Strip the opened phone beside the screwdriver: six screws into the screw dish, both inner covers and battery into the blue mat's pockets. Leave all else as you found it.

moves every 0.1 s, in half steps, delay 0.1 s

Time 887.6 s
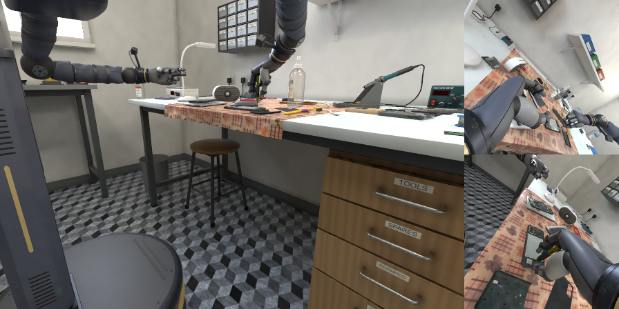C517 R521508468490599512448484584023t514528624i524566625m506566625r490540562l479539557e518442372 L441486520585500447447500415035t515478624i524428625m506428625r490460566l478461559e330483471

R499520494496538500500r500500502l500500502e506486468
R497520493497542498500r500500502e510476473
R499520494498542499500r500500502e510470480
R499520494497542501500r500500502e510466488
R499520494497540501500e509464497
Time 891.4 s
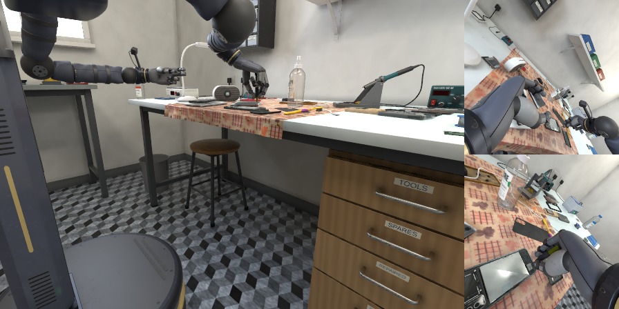C517 R520508469515599502598485490006t515536624i524555625m506557626r490540566l478539559e500466390 L441486520585500447447500415035t515478624i524428625m506428625r490460566l478461559e330483471

R500518496499498502500t502516494i498492497m499491496r500500497
R500518496499492502500t502517494r500500497l501501498
R500520496498486503500i498492497m500491496r500500497l501500498
R499520494498480503500t501518494l500500498
R499520494497474501500r500500497l500500498
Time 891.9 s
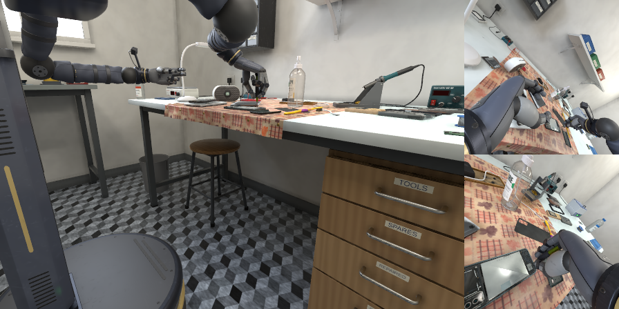C517 R520508469515599503599485498003t516537624i523554625m506556625r490540561l479540555e501466388 L441486520585500447447500415035t515478624i524428625m506428625r490460566l478461559e330483471

R500520493497468501500
R502520494498464503500t500516494r500501497l500501498e521488456
R502520494498460503500t500515494i499493497m500492496l500501498e523484453
R503520492497456501500t500513495m500493496e521484449
R503520492497452501500i499494498m499493497r500501499l500501499e520480446
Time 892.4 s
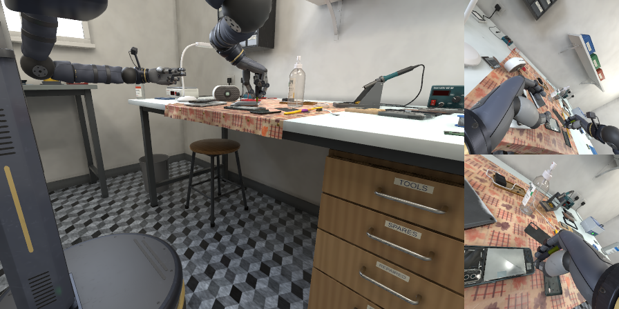C517 R520508468514599508594485530003t516537624i523554625m507556625r490541557l479541552e506463379 L441486520585500447447500415035t515478624i524428625m506428625r490460566l478461559e330483471

R502520494498450503500m499493497l500501499
R503520492498450503500t500515495i498494498r499501499
R503520492497450501500
R503520492497450501500
R504520493499450502500
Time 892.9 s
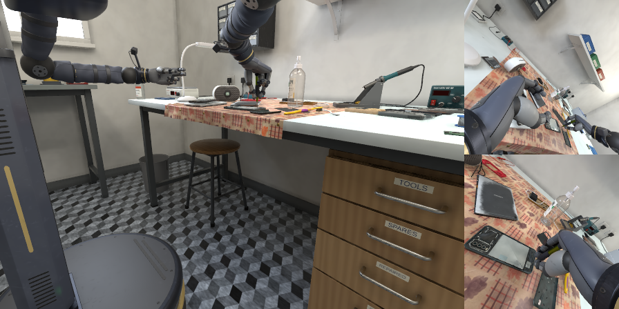C517 R520508468509599512570484570003t516537624i523554625m506556625r490542556l478542551e511456366 L441486519585500447447500415035t515478624i524428625m506428625r490460566l478461559e330483471

R504520493498450503500t499513495r500501499
R504520493496450502500e521458482
R504520493497450501500i499494498m500494497e522454492
R504520493497450501500
R503522492497450501500
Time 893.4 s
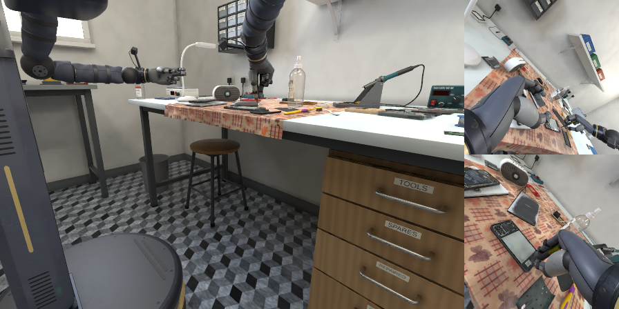C517 R521508468503599515530485594003t516537624i523554625m506556625r490543556l478542551e517445360 L441486520585500447447500415035t515478624i524428625m506428625r490460566l478461559e330483471

R504520493497452501500
R506520494496458502500e511470519
R506520494496462502500e502500516
R506520494497460501500
R505520496497456501500
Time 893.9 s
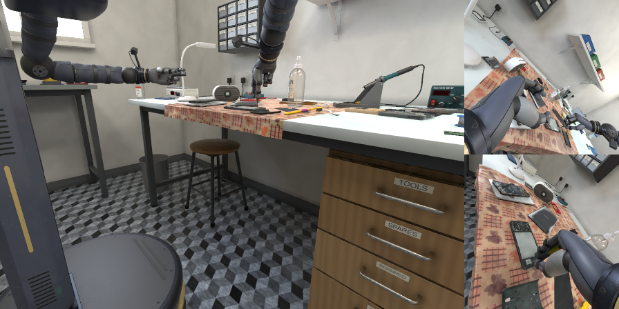C517 R521508468497599514490485598003t516537624i523555626m506556625r490543556l478542551e521435363 L441486520585500447447500415035t515478624i524428625m506428625r490460566l478461559e330483471

R502520497497458501500t497513495i499493497m500494497
R502520497499462502500t496513495i499492497
R502520497500466500500
R502520497498470499500t497515495m499493497
R502520497497476501500t496515495
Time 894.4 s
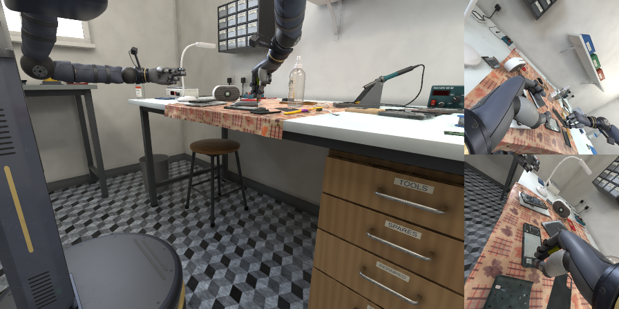C517 R521508467492599513457485589003t517537624i524554625m507555625r490543556l478542551e519441368 L441486519585500447447500415035t515478624i524428625m506428625r490460566l478461559e330483471

R501518498497482501500
Rt496513495i498495498m500494497
R501518498498496499500t495512495i498496498m500495497
Rt495511496
Rt495510496m500496498
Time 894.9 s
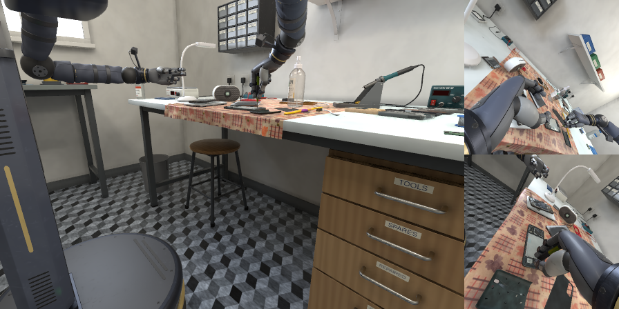C517 R521508467491599512447485584003t517537624i524554625m506555625r490543556l478542551e518442372 L441486519585500447447500415035t515478624i524428625m506428625r490460566l478461559e330483471

Rt495513495i499494498m500494497
Rt495515494m500493497
Rt495516494i498493498
hold
Rt497508497i499497498m500497498
Rt500499500i501500500m500500499
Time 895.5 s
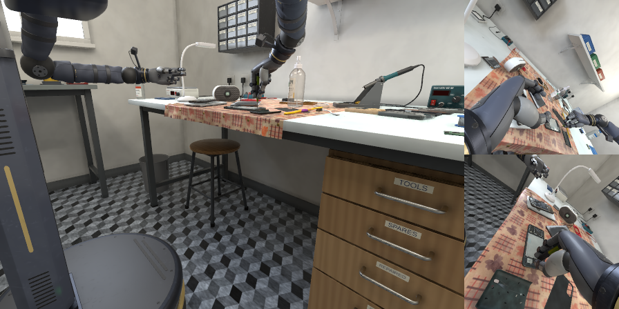C517 R521508467491599511447485584002t516537624i524553625m506555625r490543556l478542551e518442372 L441486519585500447447500415035t515478624i524428625m506428625r490460566l478461559e330483471

Rt500498500i501502500m500502500
Rt500497500i500503500m500503500
Rt500497500i500504500m500504501
Rt499493500i500510500m500508500r500499502l500499501
Ri500509500r500498506l501497503
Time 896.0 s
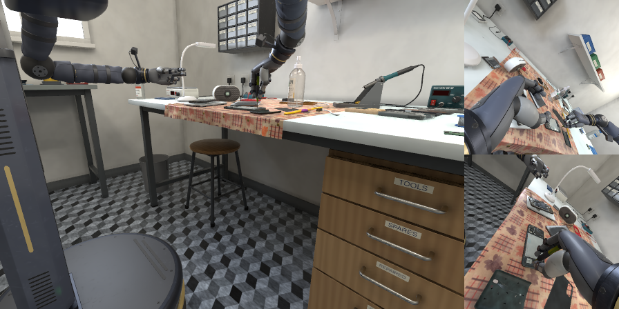C517 R522508468491599512447485584009t517533624i525557625m505558625r490543556l478542551e518442372 L441486520585500447447500415035t515478624i524428625m506428625r490460566l478461559e330483471

Rt499497500i499507500m501505500r500499504l500499504
Rt499499500r500499503l500499503
Rr500499505l501499505
R500520496497510501500m500501500
R499520494497528501500r500500504l501500504e504494476
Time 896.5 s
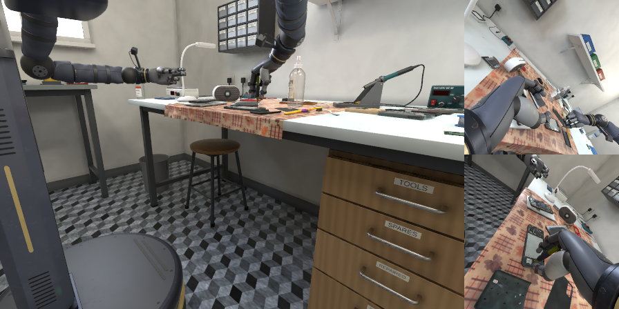C517 R522508468491599512447485584023t515528624i524566625m506565625r490540562l478539556e518442372 L441486520585500447447500415035t515478624i524428625m506428625r490460566l478461559e330483471

R500520493497540501500l500500502e506486466
R500520493497542501500r500500501e508476472
R497520493497542501500e511468483
R498520496497542501500
R497520493497540501500
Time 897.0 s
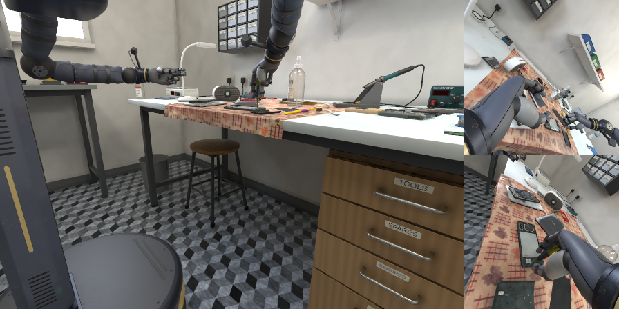C517 R522508468495599514479485597023t515528624i524566625m506566625r490540566l478539559e521436366 L441486519585500447447500415035t515478624i524428625m506428625r490460566l478461559e330483471

R495520492497536501500e502494494
R494520494499534502500e491532485
R496520495499534502500e484552478
R499520494497534501500e478562479
R500522496497548501500e471572486
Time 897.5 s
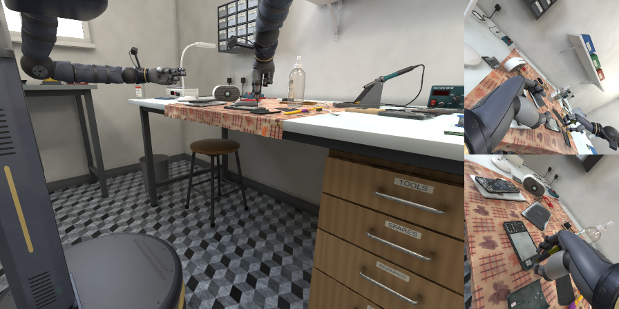C517 R521508468499599516512485598023t515528624i524566625m506566625r490540566l478539560e520436362 L441486519585500447447500415035t515478624i524428625m506428625r490460566l478461559e330483471

R499522497497564501500
R499520497497576501500
R499520497497582501500
R498520499497584501500
R497520501497584501500e464554570
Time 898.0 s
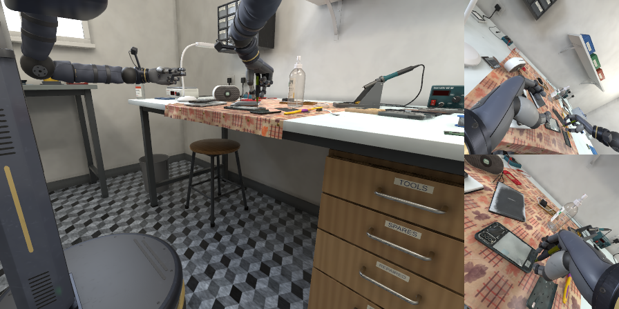C517 R521508468508599513566485574023t515528624i524566625m506566625r490540566l478539560e512454363 L441486519585500447447500415035t515478624i524428625m506428625r490460566l478461559e330483471

R497520501497584501500e464546582
R499520502497584501500e457542589
R499520502497576501500e456532583
R498520499496560502500
R498520496496540502500
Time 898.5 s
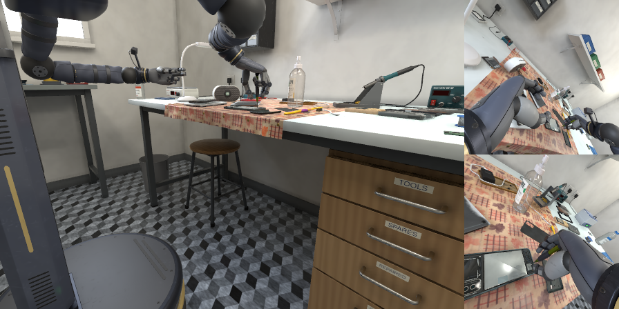C517 R521508469515599505599485508023t515528624i524566625m506566625r490540566l478539560e502465384 L441486520585500447447500415035t515478624i524428625m506428625r490460566l478461559e330483471

hold
hold
hold
hold
hold
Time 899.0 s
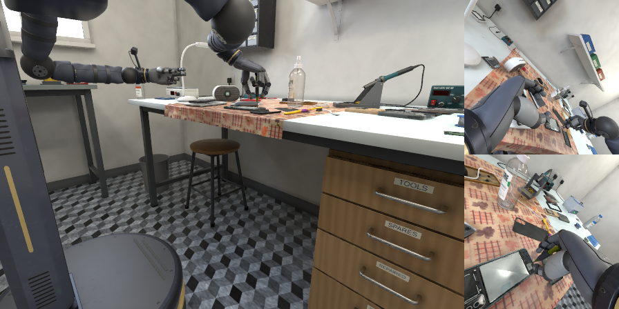C517 R520508469515599502598485490023t515528624i524566625m506566625r490540566l478539560e499466390 L441486520585500447447500415035t515478624i524428625m506428625r490460566l478461559e330483471

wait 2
Rt500504500i500495500m500495500
hold
Rt500504500i500495500m500495500
Rt500504500i500495500m500495500
Ri500495500m500495500
Rt500503500i500495500m500496500
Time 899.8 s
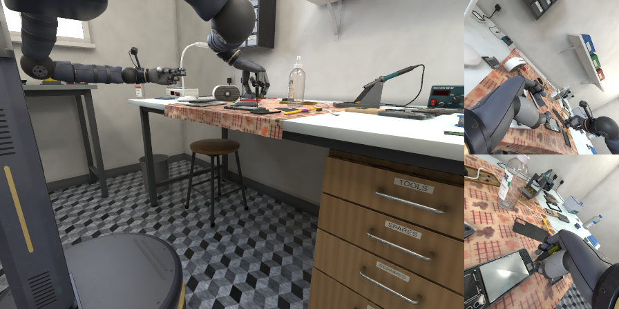C517 R520508469515599502598485490013t515532624i524560625m506560625r490540566l478539560e499466390 L441486520585500447447500415035t515478624i524428625m506428625r490460566l478461559e330483471

Rt500504500m500500499
Ri500499500m500501500
Rt500505498i499496498m500496498
Rt501512496i498493497m499491497r500500497l501501498
Rt502518493i498490496m499489495
Rr500500497l501501497
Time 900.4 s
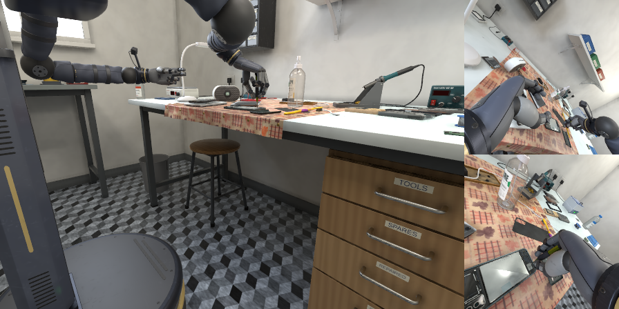C517 R520508469515599502598485490005t515536624i524556625m506557625r490540565l479539559e499466390 L441486520585500447447500415035t515478624i524428625m506428625r490460566l478461559e330483471

R499518497499498502500m500492496r500500497l501500497
R499518497499492502500i498491497
R500520496496484502500t502517493r500500497l500500498
R500520496498478503500r500500497l500500498
R500518496499474502500
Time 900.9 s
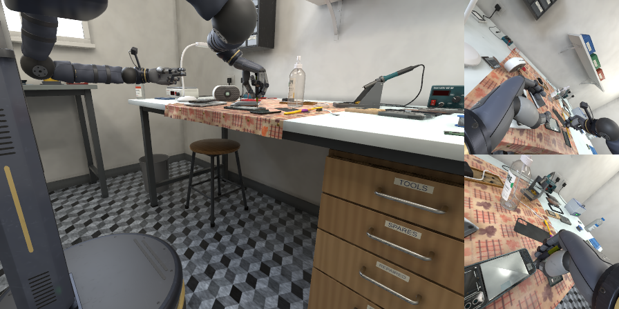C517 R520508469515599502599485497003t515537624i524554625m506555624r490540561l479540555e500466388 L441486520585500447447500415035t515478624i524428625m506428625r490460566l478461559e330483471

R502518494499470502500r500501497l500501498
R502520494499464502500
R500520496499458502500e523484453
R500518496496454502500r500501499l500501499
R502520494496452502500
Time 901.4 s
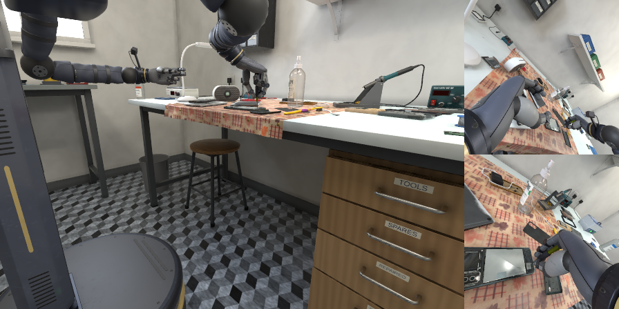C517 R520508468514599507595484527002t517537623i524554625m506554624r490541557l479541552e505463378 L441486519585500447447500415035t515478624i524428625m506428625r490460566l478461559e330483471

R502520494499450502500
R502518494499450502500t499517493m500493497r499502499l500501499
R502520494499450502500
R503520495499450502500
R502520494498450503500e521464468
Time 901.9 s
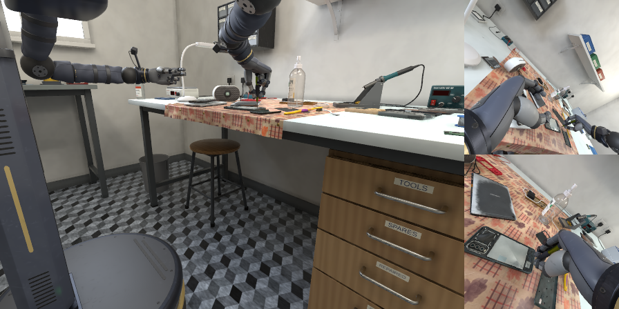C517 R521508468510599512573484567002t517537623i524554625m506554624r490543556l478542551e511457366 L441486519585500447447500415035t515478624i524428625m506428625r490460566l478461559e330483471

R502520494496450502500t498516494
R503520495496448502500
R502520494498448503500
R502520494499450502500t498515495m500494497
R502520494497450501500i498492497
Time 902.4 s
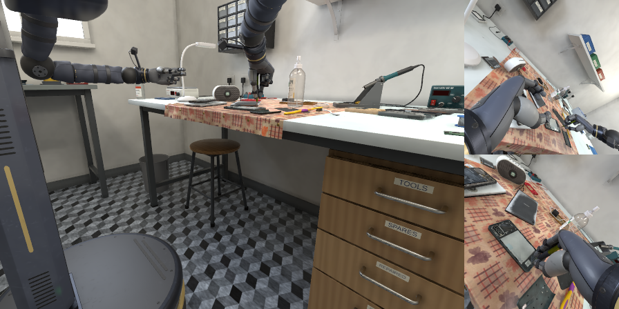C517 R521508468503599515533485593002t517537623i524554625m506554624r490543556l478542551e517446360 L441486520585500447447500415035t515478624i524428625m506428625r490460566l478461559e330483471

R504520493496454502500t498514495
R506518494496460502500t498513495i498493497
R505518496497462501500t498511496i498494498m500495498e508478522
R505518496498460499500e499504516
R505518496497458501500
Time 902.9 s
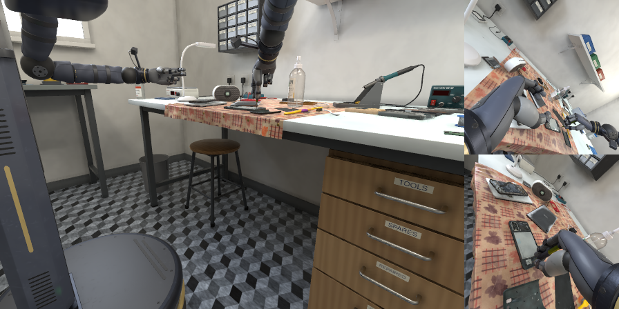C517 R521508468497599514493485599002t517537624i525554625m506555625r490543556l478542551e521434364 L441486520585500447447500415035t515478624i524428625m506428625r490460566l478461559e330483471

R503518495497458501500
R502518497499462502500
R502518497499466502500t498510497
R502518497498472499500
R502518497498478499500
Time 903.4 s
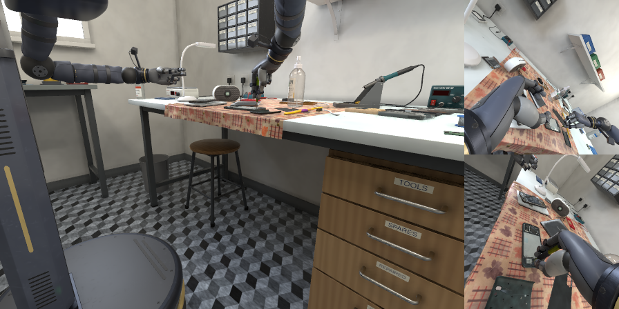C517 R521508468492599513459485590003t516537624i525555626m507555625r490543556l478542551e519440369 L441486520585500447447500415035t515478624i524428625m506428625r490460566l478461559e330483471

R500518496497482501500t498509497i498494498
R500516496497488501500m499495498
Rt498508497i498495498m499496498
Rt499507497
Rt499507498
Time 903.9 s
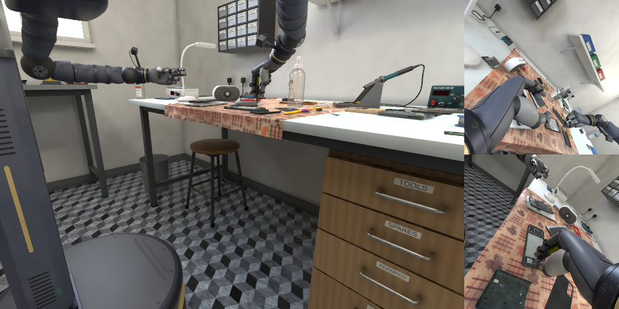C517 R522508468490599512447485584003t516537624i524555626m506555625r490543556l478542551e519441372 L442486520585500447447500415035t515478624i524428625m506428625r490460566l478461559e330483471

Rt499509497i498494498m500495498
Rt500514495i498491497m500493497
Rt500512496i498493497m500494497
Rt500505499i499497499m500498499
Rt500499500i500501500m500501500
Rt500498500i500502500m500502500
Rt500497500i500503500m500503500
Rt500496500i500504500m500504500
Rt500492500i500509499m500510500r500499504l501498502
Rt499494500l500499502
